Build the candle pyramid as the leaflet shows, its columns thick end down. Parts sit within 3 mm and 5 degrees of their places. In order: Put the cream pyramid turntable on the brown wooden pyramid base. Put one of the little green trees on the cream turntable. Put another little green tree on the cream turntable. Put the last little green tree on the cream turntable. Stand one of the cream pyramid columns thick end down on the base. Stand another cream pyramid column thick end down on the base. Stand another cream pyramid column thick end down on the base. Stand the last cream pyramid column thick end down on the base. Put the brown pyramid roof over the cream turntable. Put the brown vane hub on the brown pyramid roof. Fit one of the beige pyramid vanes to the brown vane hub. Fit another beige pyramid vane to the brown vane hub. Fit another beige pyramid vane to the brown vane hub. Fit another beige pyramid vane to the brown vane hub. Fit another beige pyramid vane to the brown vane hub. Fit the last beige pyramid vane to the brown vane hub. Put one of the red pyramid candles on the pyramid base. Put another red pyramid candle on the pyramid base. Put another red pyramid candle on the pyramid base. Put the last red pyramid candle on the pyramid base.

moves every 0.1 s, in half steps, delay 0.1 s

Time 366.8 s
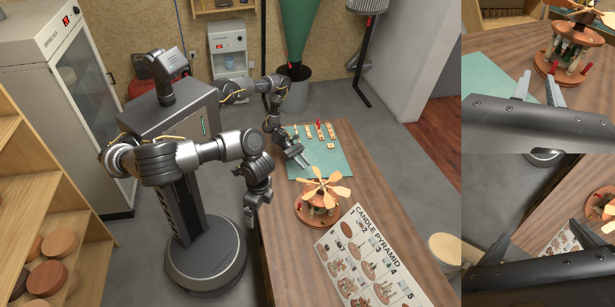C545 R504705381500600500549500587110e445625366 L577784499554531422418500443028e545707572

L581476587496488499500
L581478587497474497500
L585476590499460497500
L588476593499446497500
L586478597499440497500
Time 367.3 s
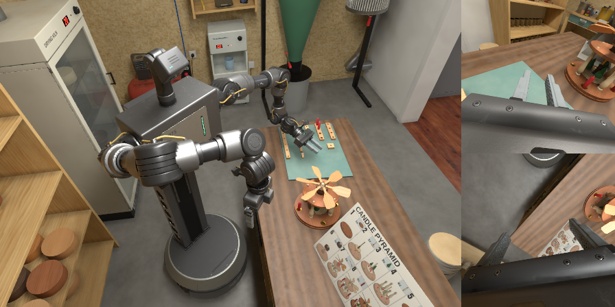C545 R505705381500600500549500587110e445625366 L597778521569528433431500428028e544699577

L585478601499436497500
L578478603499436497500
L573480607499436496500
L569482612501436496500
L558484615501438498500
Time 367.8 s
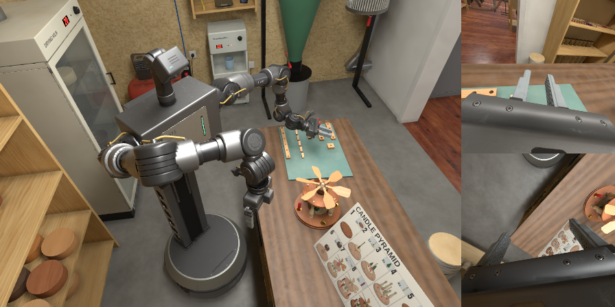C545 R505705381500600500549500587110e445625366 L618773547594525477476500403028e544696578

L546486620501438498500
L514494614501440498500
L480506603501442498500e506498496
L441522586503444499500
L416534572503446499500
